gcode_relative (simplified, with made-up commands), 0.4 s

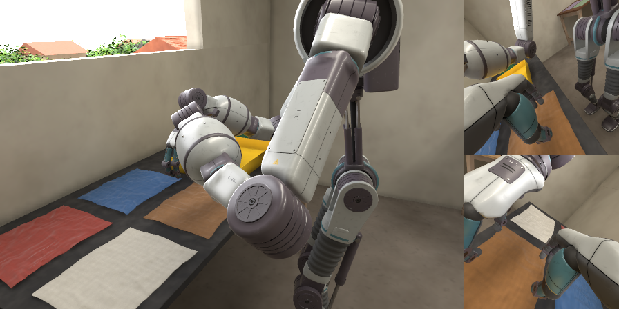R 506 89 131, 0 0 -100, 21 98 0, 60, tips 21 18 153, 30 98 154, 6 98 154. L 351 124 127, 0 -1 -100, 21 98 -1, 59, tips 21 -18 154, 30 -98 155, 6 -98 155. Base. Camera 22 1040 565, 28 -90 -35, -96 -29 -3

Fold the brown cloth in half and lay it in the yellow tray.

T1 G91 G1 X9.2 Y-1.0 Z-56.0 A0.8 B-0.1 C-0.8 S60.9
T2 G91 G1 X9.6 Y2.1 Z-56.2 A-0.1 B0.3 C-0.7 S59.9
T2 M100 (middle) 0.0 -1.2 0.0
